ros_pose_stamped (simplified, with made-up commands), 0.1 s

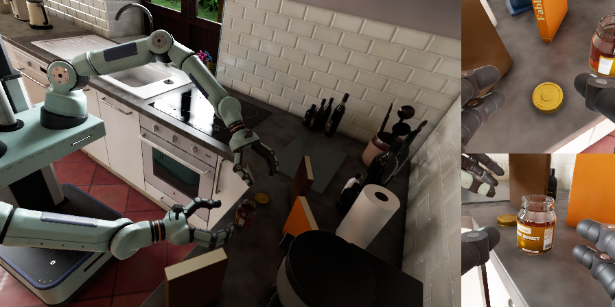R 877 89 881, 62 78 -5, 78 -62 0, 80, tips 0 -52 176, 15 50 178, -15 50 178. L 910 305 918, 77 -36 -53, -51 -85 -16, 77, tips 0 50 177, 15 -50 178, -15 -48 178. Camera 1058 -382 1508, -30 74 -60, 87 47 15
right_pose: {position: {x: 0.8765, y: 0.0891, z: 0.8813}, orientation: {x: -0.654, y: -0.315, z: -0.619, w: 0.299}}
right_gripper: {position: 0.0797}
right_thumb: {thumb_x: 0.0000, thumb_y: -0.0519, thumb_z: 0.1764}
right_index: {index_x: 0.0152, index_y: 0.0503, index_z: 0.1779}
right_middle: {middle_x: -0.0152, middle_y: 0.0504, middle_z: 0.1779}
left_pose: {position: {x: 0.9103, y: 0.3047, z: 0.9181}, orientation: {x: 0.831, y: -0.270, z: 0.482, w: 0.059}}
left_gripper: {position: 0.0768}
left_thumb: {thumb_x: 0.0000, thumb_y: 0.0502, thumb_z: 0.1769}
left_index: {index_x: 0.0152, index_y: -0.0501, index_z: 0.1778}
left_middle: {middle_x: -0.0152, middle_y: -0.0481, middle_z: 0.1780}

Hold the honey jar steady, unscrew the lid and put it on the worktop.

right_pose: {position: {x: 0.8605, y: 0.0692, z: 0.8961}, orientation: {x: -0.653, y: -0.318, z: -0.618, w: 0.302}}
right_gripper: {position: 0.0803}
right_thumb: {thumb_x: 0.0000, thumb_y: -0.0520, thumb_z: 0.1764}
right_index: {index_x: 0.0152, index_y: 0.0509, index_z: 0.1778}
right_middle: {middle_x: -0.0152, middle_y: 0.0508, middle_z: 0.1779}
left_pose: {position: {x: 0.8964, y: 0.3102, z: 0.9389}, orientation: {x: 0.831, y: -0.271, z: 0.481, w: 0.061}}
left_gripper: {position: 0.0753}
left_thumb: {thumb_x: 0.0000, thumb_y: 0.0501, thumb_z: 0.1770}
left_index: {index_x: 0.0152, index_y: -0.0488, index_z: 0.1778}
left_middle: {middle_x: -0.0152, middle_y: -0.0480, middle_z: 0.1781}
